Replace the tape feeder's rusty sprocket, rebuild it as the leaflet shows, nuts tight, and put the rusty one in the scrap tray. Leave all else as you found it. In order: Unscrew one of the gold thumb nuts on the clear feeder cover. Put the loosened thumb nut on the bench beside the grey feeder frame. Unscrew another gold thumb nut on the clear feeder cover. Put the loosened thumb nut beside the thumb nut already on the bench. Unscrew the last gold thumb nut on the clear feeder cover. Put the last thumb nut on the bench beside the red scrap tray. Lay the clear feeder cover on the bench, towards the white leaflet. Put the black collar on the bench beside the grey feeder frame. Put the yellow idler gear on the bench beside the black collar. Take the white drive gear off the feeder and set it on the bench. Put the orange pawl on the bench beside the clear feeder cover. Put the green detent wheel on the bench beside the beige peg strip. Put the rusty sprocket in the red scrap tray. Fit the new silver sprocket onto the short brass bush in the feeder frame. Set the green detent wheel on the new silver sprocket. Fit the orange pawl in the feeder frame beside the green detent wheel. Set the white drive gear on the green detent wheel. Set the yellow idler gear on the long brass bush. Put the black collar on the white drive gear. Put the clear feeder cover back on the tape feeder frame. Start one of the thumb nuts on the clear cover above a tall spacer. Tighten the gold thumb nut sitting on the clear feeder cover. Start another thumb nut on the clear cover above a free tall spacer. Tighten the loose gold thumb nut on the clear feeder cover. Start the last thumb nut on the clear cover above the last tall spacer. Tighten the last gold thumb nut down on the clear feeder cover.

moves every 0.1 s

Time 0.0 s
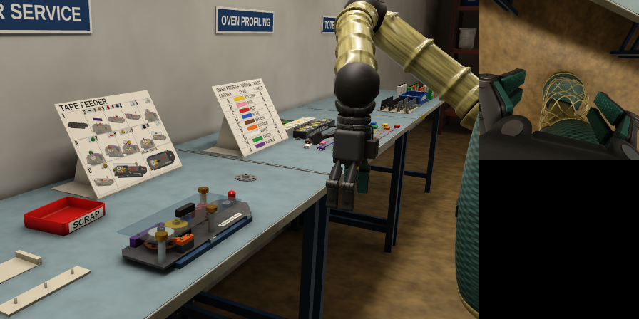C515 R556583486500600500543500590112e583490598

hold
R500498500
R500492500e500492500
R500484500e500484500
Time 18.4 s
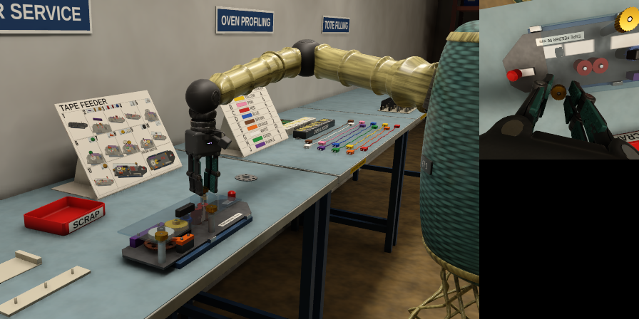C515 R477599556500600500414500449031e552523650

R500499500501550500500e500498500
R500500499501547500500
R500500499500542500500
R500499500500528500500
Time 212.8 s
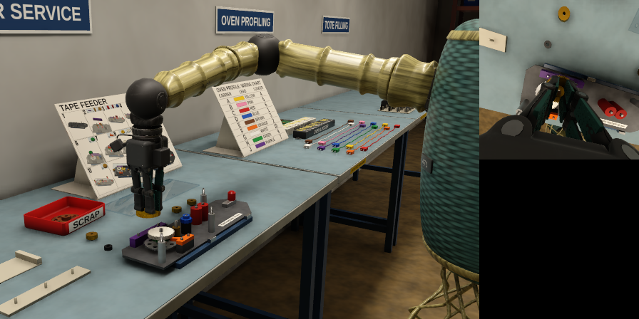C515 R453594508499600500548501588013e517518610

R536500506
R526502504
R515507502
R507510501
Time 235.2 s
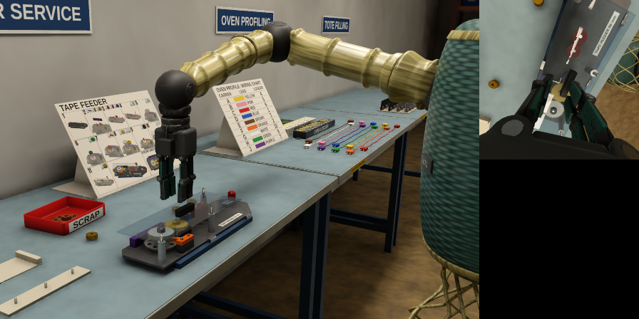C515 R463590519500600500593500463032e525510620

R454503501500480500500e484511482
R449503501500478500500e482514479
R448504501500477500500
R448503501500477501500
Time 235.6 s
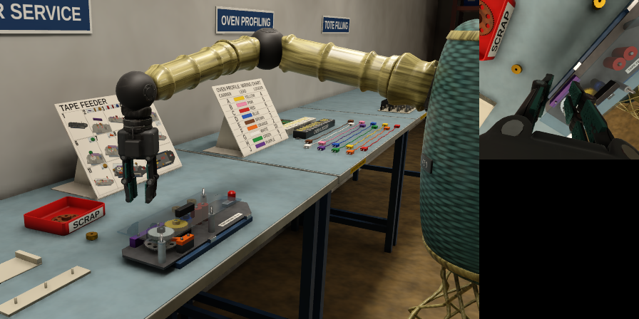C515 R442592518502600499600498494032e518515610

R448505501500477501500
R451511502501477501500
R455520502501478502500
R467529501500479502500
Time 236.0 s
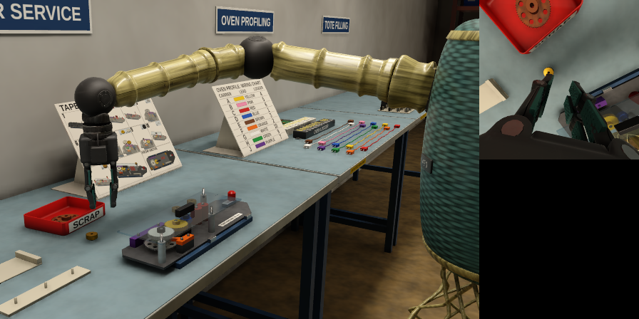C515 R420596518501600500596499529032e510521597

R481534501500481501500
R492528500500487501500
R497518500500492501500
R500509499501496501500
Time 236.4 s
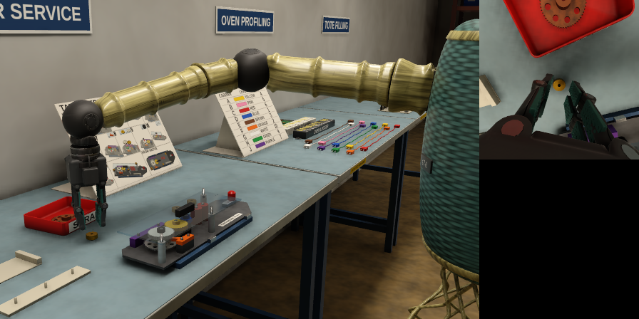C515 R415608518501600499588499548032e507529592

hold
hold
hold
hold
hold
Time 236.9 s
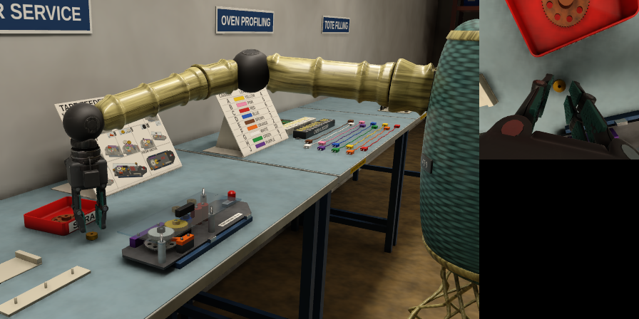C515 R415609518501600500587499549032e507529592

R500503500
R501507500
R501511500
R500513501
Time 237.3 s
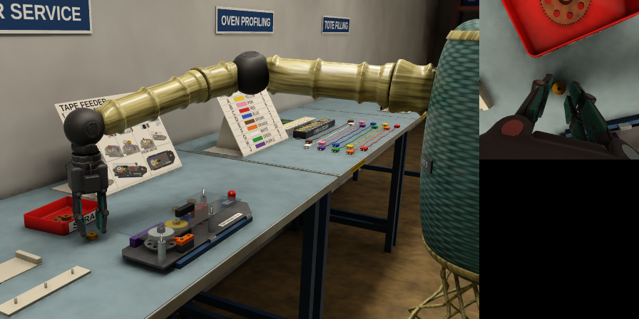C515 R415613518501600500587499549032e507530592

R500512500
R501509500
R501504500
hold
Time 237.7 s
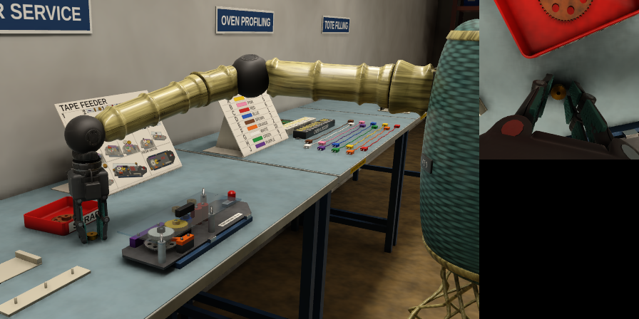C515 R415616518501600500587499549032e507532592

hold
R500499499500500501480
hold
hold
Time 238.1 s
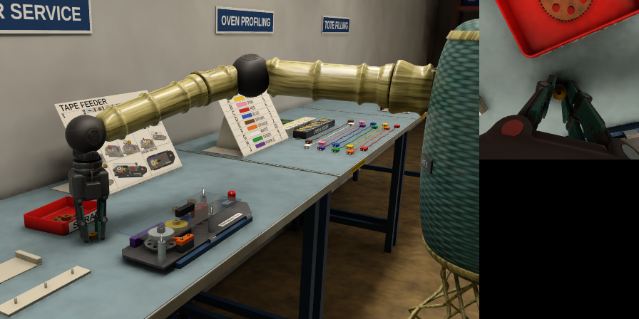C515 R415616518500600500587500549022e507532592

R500500500
hold
hold
R500493500500498500500
R500485500500495500500
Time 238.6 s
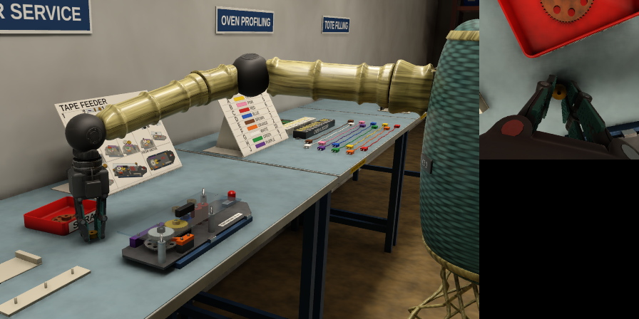C515 R415614518500600500586500551022e507532592

R501472499500485500500
R503463497500474499500
R511458490500468499500e503485505
R520461482500464499500e505485507
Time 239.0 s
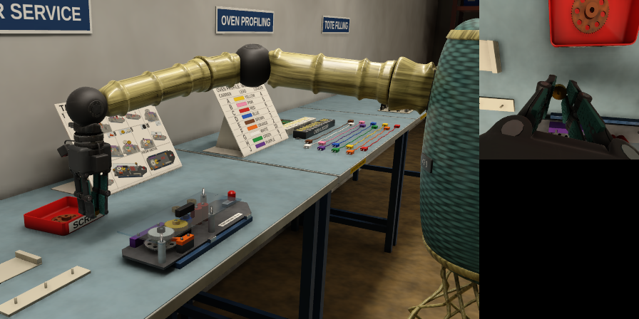C515 R418598515500600500559500581022e508525594

R529474475500463500500
R536485469500463499500
R539493465500462499500
R540497464500462499500
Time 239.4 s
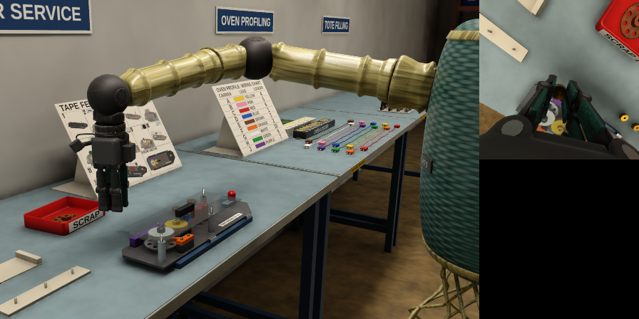C515 R435592503499600500505500600022e510520596

R541498465500462499500
R540497465500462499500
R539497465500463499500
R538498467500465499500e496502492
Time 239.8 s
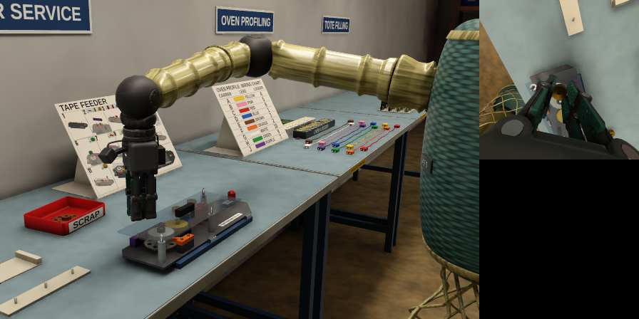C515 R453591488499600501450499587022e510519595

R531499473500471499500
R523502480499478499500
R514506488499484499500
R507509494500490500500
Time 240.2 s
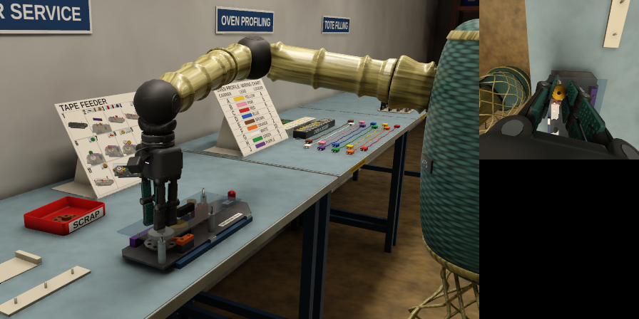C515 R462592482500600500426500567022e508520592

R502507498500495500500
hold
hold
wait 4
R500500499
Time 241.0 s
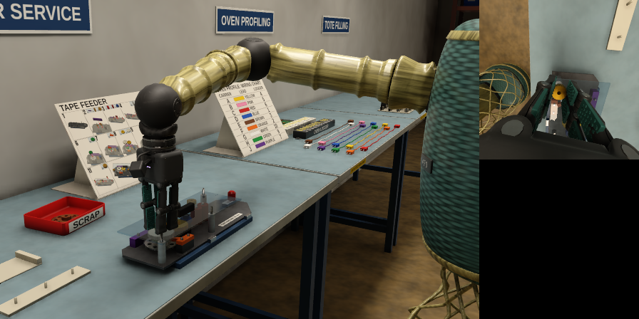C515 R462594481500600500424500565022e508521592

R500502499
R501505499
R501505500
R500505500
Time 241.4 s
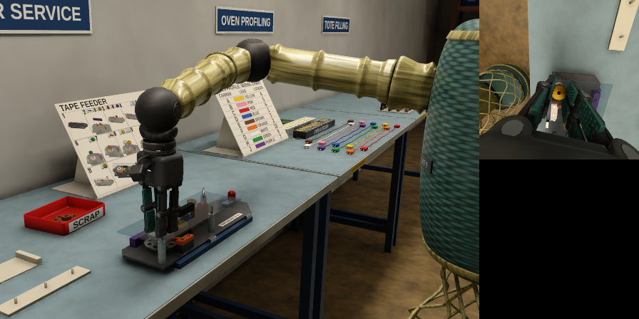C515 R462596481500600500424500565022e508522592

R500505500
R500505499
R501505499
R501505500
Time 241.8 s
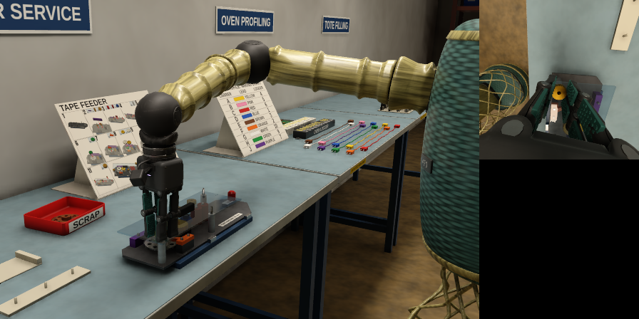C515 R462598481500600500424500565022e508523592

R500505500
R500505500
R500500500
hold
